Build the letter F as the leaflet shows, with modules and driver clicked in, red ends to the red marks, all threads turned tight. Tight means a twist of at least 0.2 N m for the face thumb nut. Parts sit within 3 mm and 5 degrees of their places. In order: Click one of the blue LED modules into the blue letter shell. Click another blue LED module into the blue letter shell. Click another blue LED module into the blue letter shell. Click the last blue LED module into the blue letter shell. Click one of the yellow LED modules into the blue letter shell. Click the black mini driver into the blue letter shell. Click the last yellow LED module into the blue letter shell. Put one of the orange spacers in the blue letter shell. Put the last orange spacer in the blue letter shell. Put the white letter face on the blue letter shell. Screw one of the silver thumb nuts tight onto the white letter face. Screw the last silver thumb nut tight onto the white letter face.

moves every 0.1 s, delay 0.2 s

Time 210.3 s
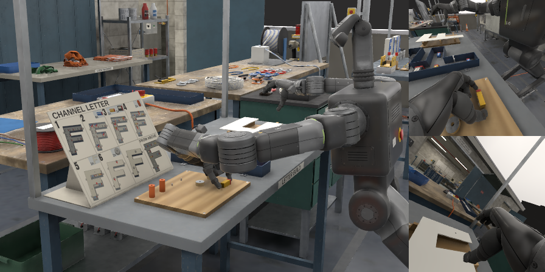C515 R573600789458577548449436557086t515496624i521598625m504597625r488598622l472598606e683585774 L516636635551582474449504414036t516488624i515419626m506457574r490460566l479461560e521592567

Li500505500
Lt499495500i500506500
Li500506500
Lt499496500i500506500
Lt498499500i500503500
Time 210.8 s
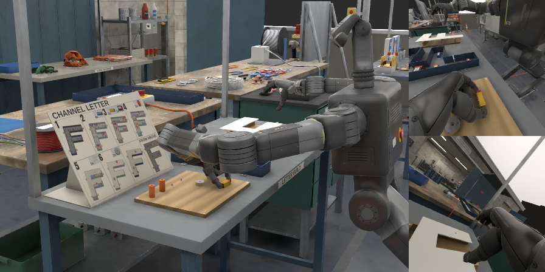C515 R573600789458577548449436557086t515496624i521598625m504597625r488598622l472598606e683585774 L516636635551582474449504414027t517484625i515426626m506457574r490460566l479461560e522592567

Lt499493499i501507499m500500499r500500499l500500499
Lt499488498i501512497m501500497r500500497l501500497
Lt500484497i502515496
Lm500500497r500500497l501499497
Lt500484497i502514497m500500497r500500497
L501497499t499484497m500500497r500500497l501499498
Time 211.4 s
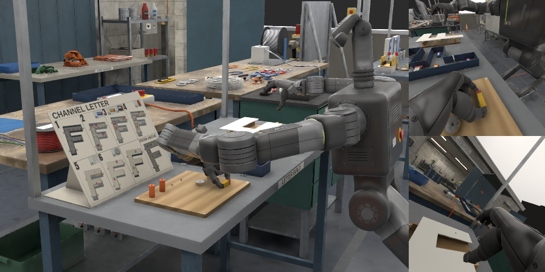C515 R573600789458577548449436557086t515496624i521598625m504597625r488598622l472598606e683585774 L516636635551582474449504414025t517483624i515429625m507457571r490460563l479461556e522592567

L501492499m500500497r500500497l500500498
L500480499t500486498i501513497m500500497l500500498e500490498
L500464500501500501500t501491499i500508499m500500497r500499497l500500498e500484497
L501459499505500508500t501492499i500507499m500499498l500499498
L502465498511500519500l500499499
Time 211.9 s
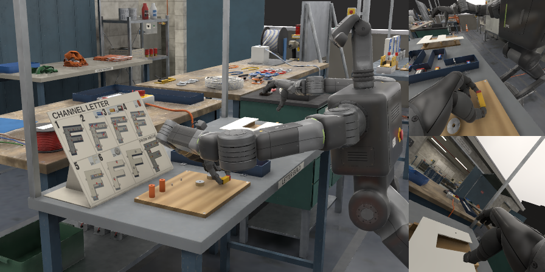C515 R573600789458577548449436557086t515496624i521598625m504597625r488598622l472598606e683585774 L516628635551582474449505414025t515483624i515429626m506457566r490460559l479460553e522588566

L503477496516500527500r500498500
L503488495519500530500
L503496495519500530500t501491499i502509498
L503499495519500530500t501489499i502511498m500499499r499500499
L503500496520500531500t501488498i502512497r499500499l500499499
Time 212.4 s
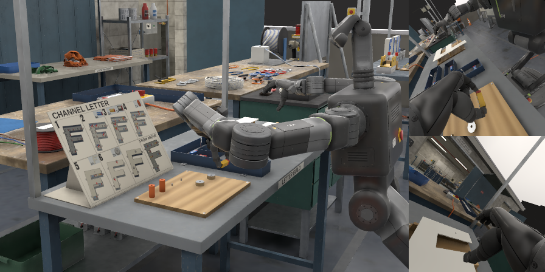C515 R573600789457577548449436557086t515496624i521598625m504597625r488598622l472598606e683585774 L516619634510600499447504415026t516483624i515428626m506456565r490457558l478459552e532584550

L503501496520500531500t501486498i501513497m500499499r500499498
L503501496520500530500t501484497i501514497m500500499
L502502497520500530500i502515497
L501507497519501529500i502515497
L501514498519501529500e543497477
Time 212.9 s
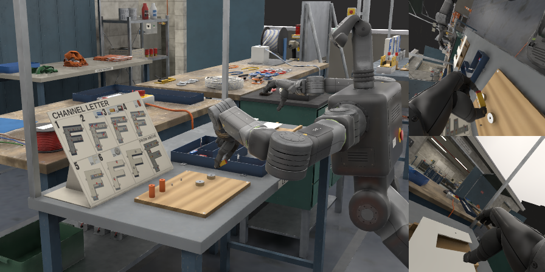C515 R573600789457577548449436557086t515496624i521598625m504597625r488598622l472598606e683585774 L515619634457584533445504417026t516482624i515429625m506455563r490457556l478458551e553583531

L500521498515500523500t501487498i502513497
L499526499509499513500t500488498i501512497
L498527500504500505500t500493499i500507499
L498524501m500500501r500501501
L499518501l501501501
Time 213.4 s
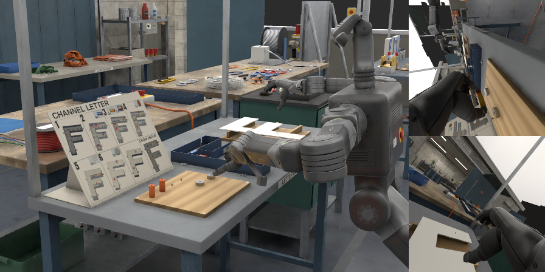C515 R573600789457576548449436557086t515496624i521598625m504597625r488598622l472598606e683585774 L514629633433557548443503418026t516482624i514428625m506455563r490457556l478458551e565583525

L500513500
L500509500
L500507500
L500505500
L499503500
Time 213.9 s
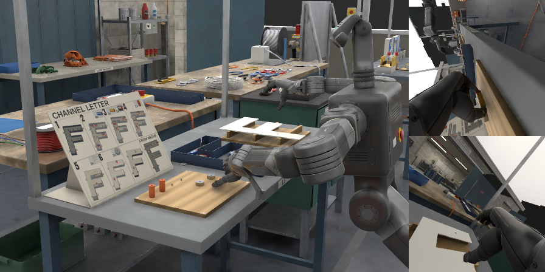C515 R573600789457576548449436557086t515496624i521598625m504597625r488598622l472598606e683585774 L514636633433557548443503418026t516482624i514428626m506455564r490458557l479459552e563584525

Lm500501501r500500501l500500501
hold
Lt502492499i502510498
Lt502490499i502512498m500499499r499500499l500499499
Lt502488498i502513497r499499498
Lt501491499i501510498
Lt500497500i500503500m500501500r501500500l500501501
Lt500501500i500499500m500501501r501501501
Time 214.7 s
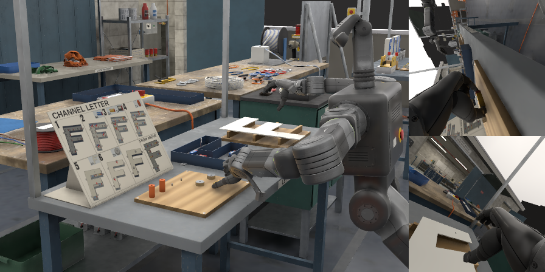C515 R573600789457576548449436557086t515496624i521598625m504597625r488598622l472598606e683585774 L514637633433557548443503418026t515482624i514428625m506455564r490457557l478458552e563584526

Lt500501500i500499500
Lt500502500i500498500r500500501
Lt501503500i501498500
Lt501506500i501493500m500500502r500500502l501500501
Lt501508500i500492500m500501505l501501504
Lt501507500i500495500m500500506
Lt501505500m500500506r499500502l500501504
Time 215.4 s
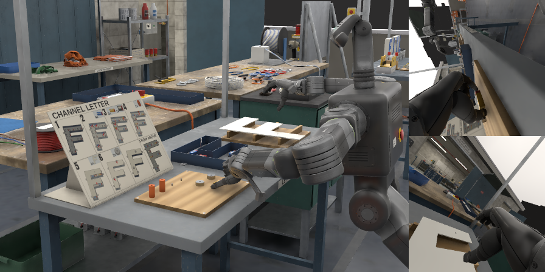C515 R573600789457576548449436557086t515496624i521598625m504597625r488598622l472598606e683585774 L514637633433557548443503418036t514489624i515420626m506456567r491458559l479460554e563584526

Lm500500504r500503504
Lm500500503r500503504
Lr500501503l501500502
L500499500t502500500r500500502
L500497500t502499500
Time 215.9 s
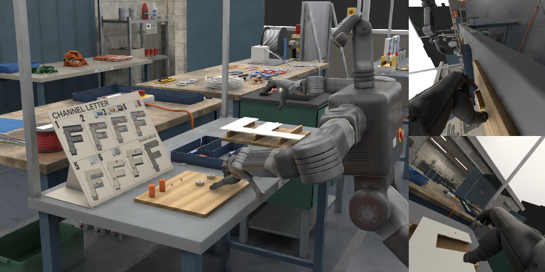C515 R573600789457576548449436557086t515496624i521598625m504597625r488598622l472598606e683585774 L514637633433557548443503418041t514493624i515418626m506456574r490461564l479461559e563584526

L500491500r500500501
L500483501500499500500t500497500
L500470501499496498500t499496500
L500461501498493495500
L499469502497489493500
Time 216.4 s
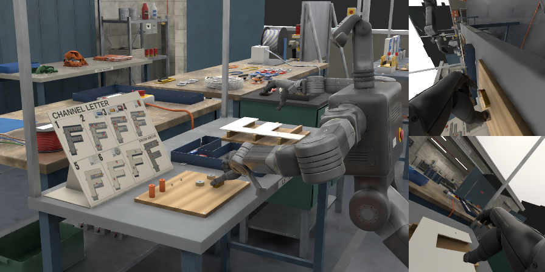C515 R573600789457576548449436557086t515496624i521598625m504597625r488598622l472598606e683585774 L514630633433558547445504417038t516490624i515418626m506456574r490460566l479461560e565582525

L500484503497485491500
L499492503498483490500
L498493503498481488500
L497496503497477485500
L496497504498473483500
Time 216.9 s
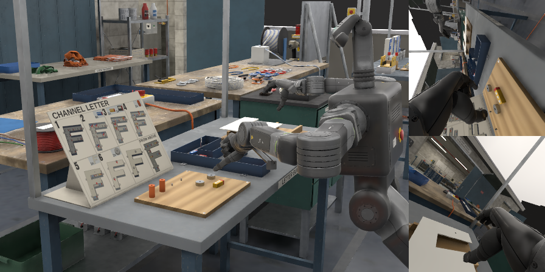C515 R573600789457576548449436557086t515496624i521598625m504597625r488598622l472598606e683585774 L514621634434570526468506405037t515489624i515418626m506456574r490460566l479461560e562581526

L495497504499470482500
L497497503501469481500
L498498503503469481500
L497498502505469482500
L496498501507469482500
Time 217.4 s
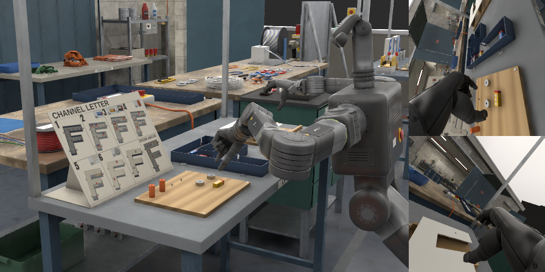C515 R573600789457577548449436557086t515496624i521598625m504597625r488598622l472598606e683585774 L513621634454589497521507402037t515489624i515418626m506456574r490460566l479461560e547584535

L496499500509469483500e486499511
L497500500511470484500
L497501500512470486500
L498507499511474488500
L498512499509479490500
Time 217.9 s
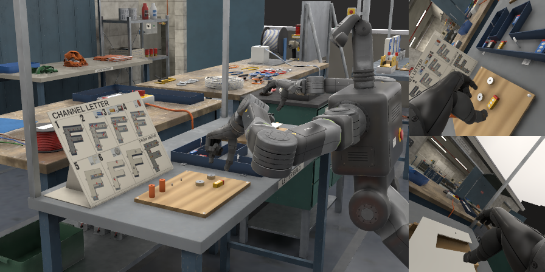C515 R573600789457577548449436557086t515496624i521598625m504597625r488598622l472598606e683585774 L512621634483598495567508426037t515489624i515418626m506456574r490460566l479461560e541585540

L499514499505487494500
L500511500502494497500
L500506500
hold
hold
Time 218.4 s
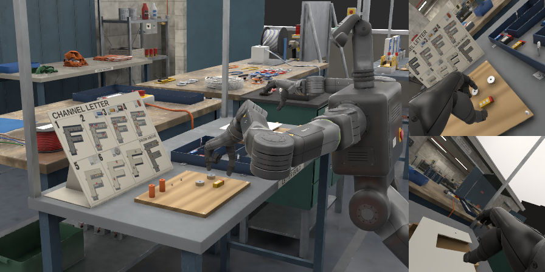C515 R573600789457577548449436557086t515496624i521598625m504597625r488598622l472598606e683585774 L512627635496600503585505447037t515489624i515418626m506456574r490460566l479461560e540586541

L500499500
hold
hold
L499499501
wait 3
L500506498500501500500t500497500i501503500
L500514497t500491500i501509500
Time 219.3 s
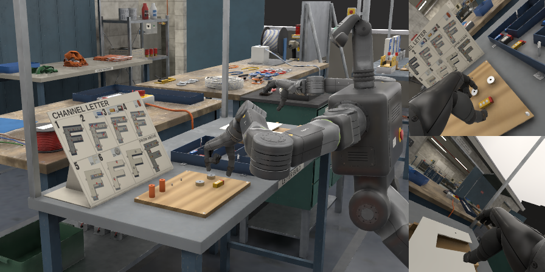C515 R573600789457577548449436557086t515496624i521598625m504597625r488598622l472598606e683585774 L512627635496600503585505447037t515489624i515418626m506456574r490460566l479461560e540586541

L500517497500501500500t500489500i500512500
L500516498t500489500i500506500
L500513499t500497500i500506500
L501509500t500497500
L500505500t500499500i500504499
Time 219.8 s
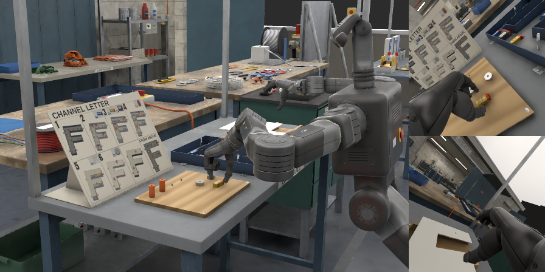C515 R573600789457577548449436557086t515496624i521598625m504597625r488598622l472598606e683585774 L512633634496600503584505446021t515478624i515429626m506456574r490460566l479461560e541587540

L500501500t500493499i500508498m500500499r500499499l500500499
Lt500499500i500501500m499500500r500499500l499500500
Lt500496499i500504499m500500499l500500499
Lt500501501i500496501m500500501r500500501l500500501
Lt500497500i500503500l501500500
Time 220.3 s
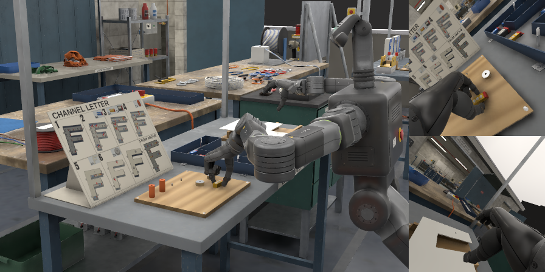C515 R573600789457577548449436557086t515496624i521598625m504597625r488598622l472598606e683585774 L512635634496600503584505446012t515473624i516435625m506456574r490460565l478461559e541588540

Lt500497501i500502501
Lt500495500i500504500
Lt499495500i500505500
Lt499495500i500505500
Lt500499500i500502500
Lt501494498i501505498m500500499r500500499
